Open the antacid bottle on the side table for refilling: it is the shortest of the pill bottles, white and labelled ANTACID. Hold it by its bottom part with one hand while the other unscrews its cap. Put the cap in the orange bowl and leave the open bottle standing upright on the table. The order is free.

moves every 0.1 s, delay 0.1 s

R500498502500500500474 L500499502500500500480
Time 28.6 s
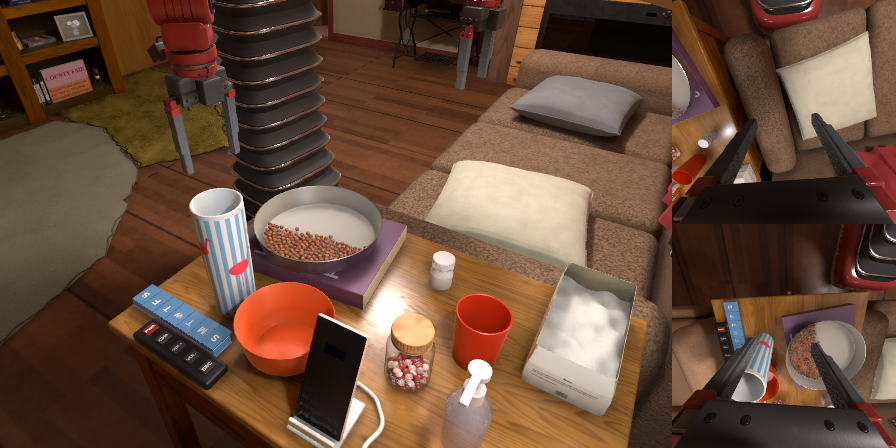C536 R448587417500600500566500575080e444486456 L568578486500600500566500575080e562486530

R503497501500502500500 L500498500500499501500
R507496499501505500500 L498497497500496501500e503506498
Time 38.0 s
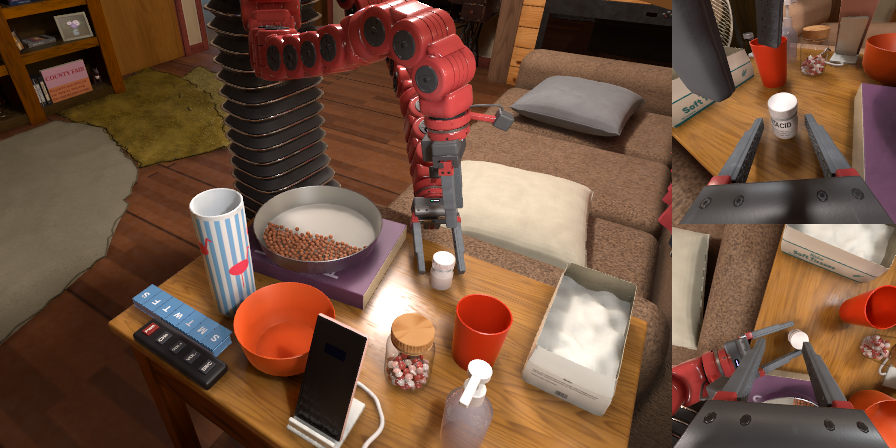C536 R549610410519598489465496406054e503550454 L546636401501542409400500499060e541586509

L500502499e485511498
hold
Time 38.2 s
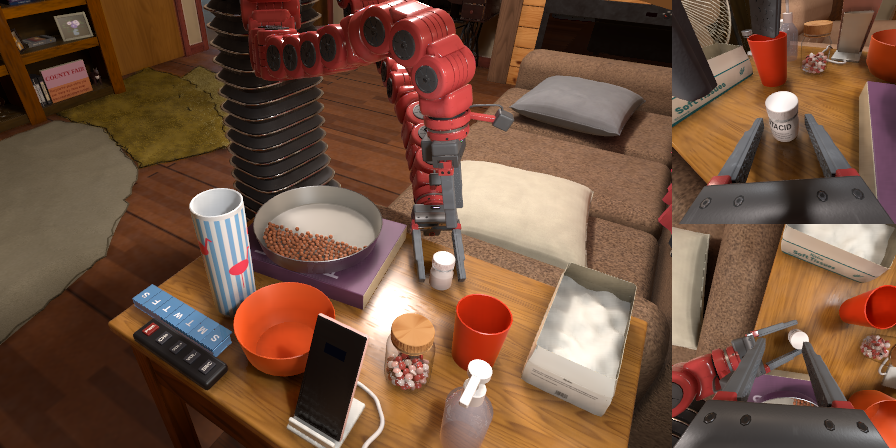C536 R549610410519598489465496406054e503550454 L546638399501542409400500498060e538588507

L500498503
hold
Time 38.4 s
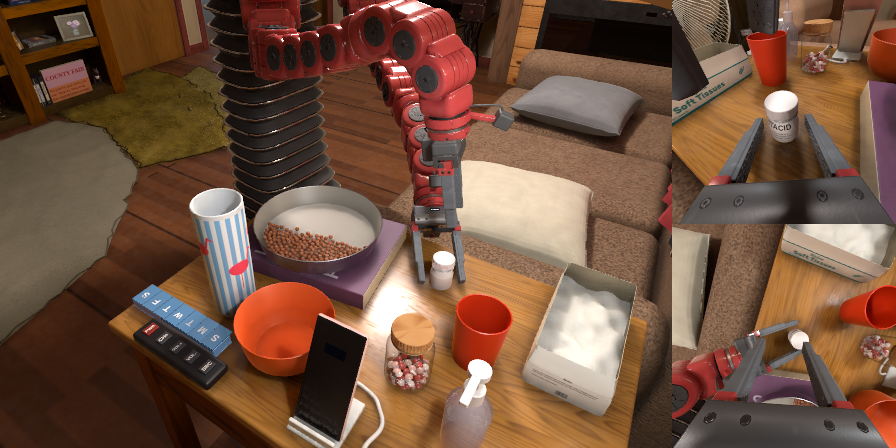C536 R549610410519598489465496406054e503550454 L546638399501542409400500498060e536589507

L500498503500500500466
L499498503
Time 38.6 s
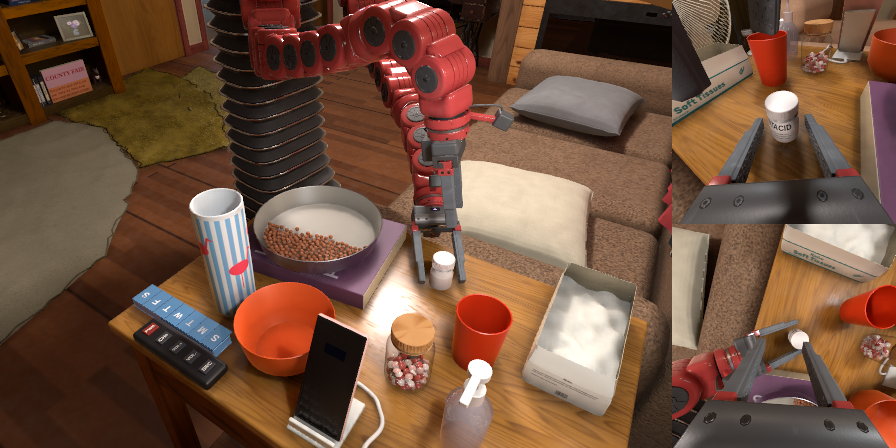C536 R549610410519598489465496406054e503550454 L546638399502542409400500498060e536590507

hold
hold
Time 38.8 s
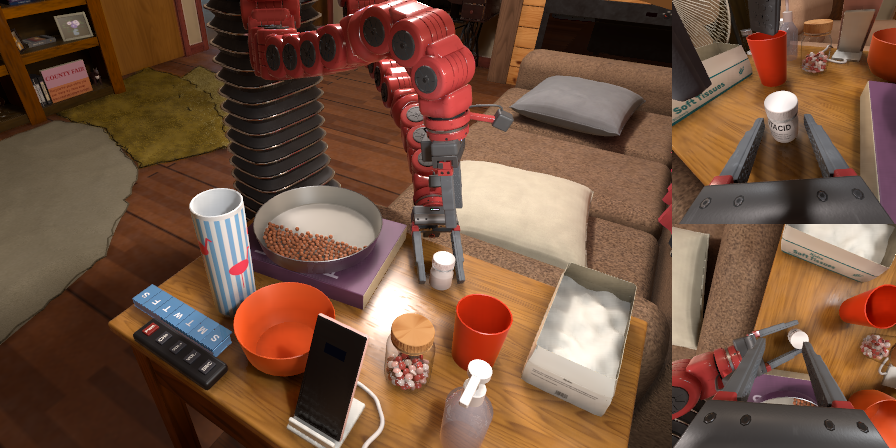C536 R549610410519598489465496406054e503550454 L545638399501542409400500498043e535589507

hold
L500498503
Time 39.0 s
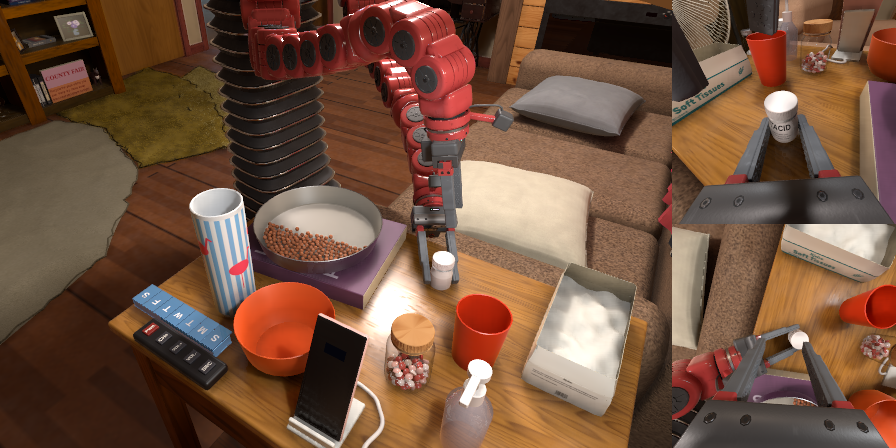C536 R549610410519598489465496406054e503550454 L545638399501542409400500498037e535589507

hold
hold
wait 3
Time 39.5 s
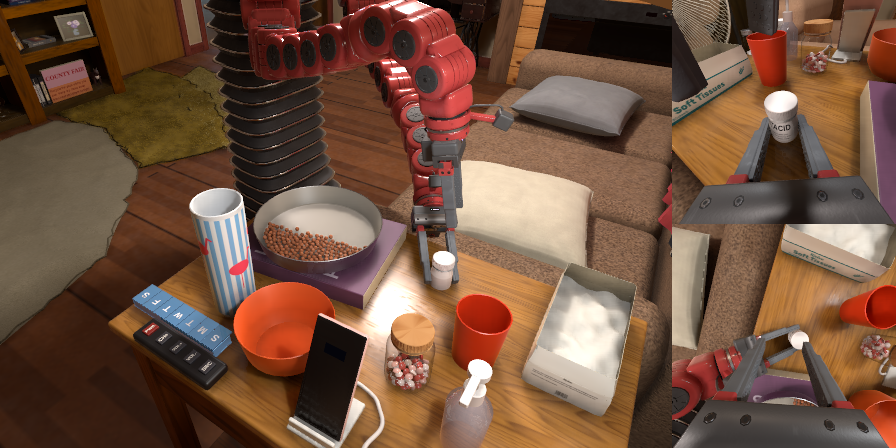C536 R549610410519598489465496406054e503550454 L545638399502542409400500498037e536589507

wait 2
L500495503
L500490504499500499500
L503483506498501497500
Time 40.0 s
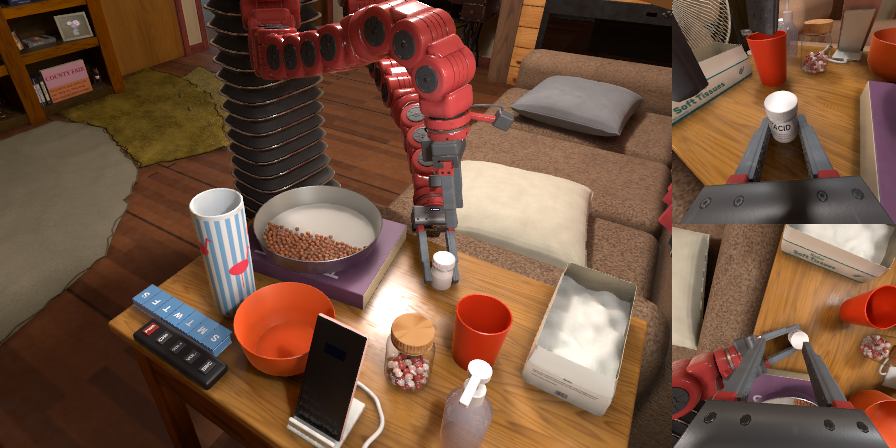C536 R549610410519598489465496406054e503550454 L546638399502542409400500498037e535589507

L505476510497502494500e486486505
L511475514495504491500e493496512
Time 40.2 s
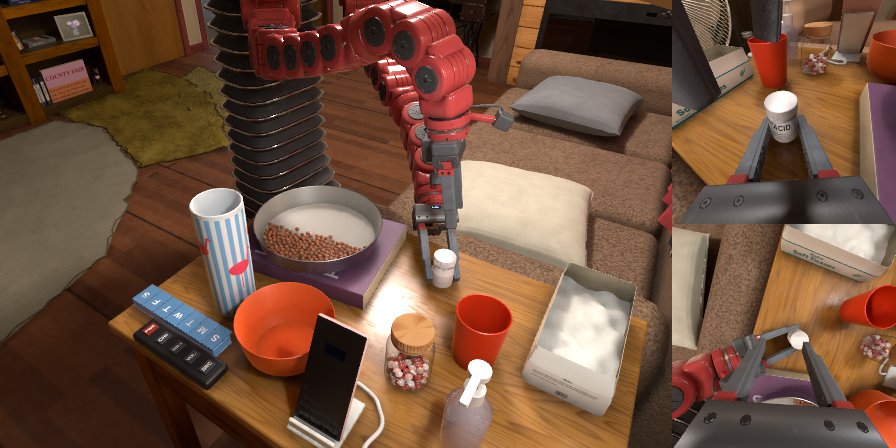C536 R549610410519598489465496406054e503550454 L546636399501541409400501499037e533588507

L517478517493506488500e500509519
L517484516493506487500e503518520
